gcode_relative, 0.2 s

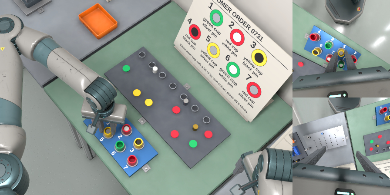R 662 38 216, 0 0 -100, 0 100 0, 128. L 358 400 48, 0 0 -100, -89 46 0, 29. Camera 323 -109 1267, 14 43 -89, 96 -30 1

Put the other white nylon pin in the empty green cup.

T2 G91 G1 X0.5 Y0.3 Z0.9
